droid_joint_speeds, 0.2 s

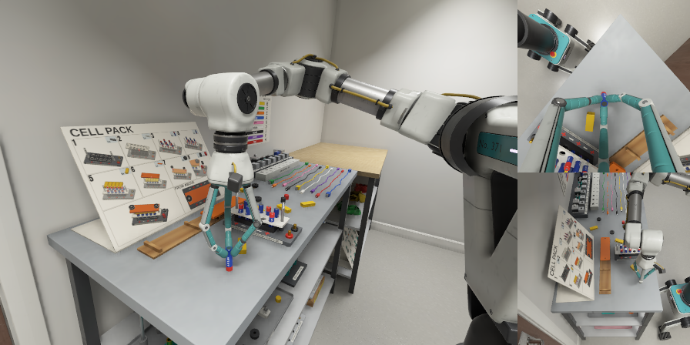R joints 118 20 -109 100 -73 77 -109, 471 34 49, 0 -1 -100, 100 6 0, 9, tips 0 -9 199, 9 6 199, -11 6 199. Torso joints 258. Base. Camera 278 393 325, 35 -90 -27, -93 -37 5

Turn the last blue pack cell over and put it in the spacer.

[0.00, 0.00, 0.00, 0.00, 0.00, 0.00, 0.00, 1.00, 0.000, 0.000, 0.000, 0.000, 0.000, 0.000, 0.000, 0.000, 0.000, 0.000, 0.000, 0.000, 0.00]
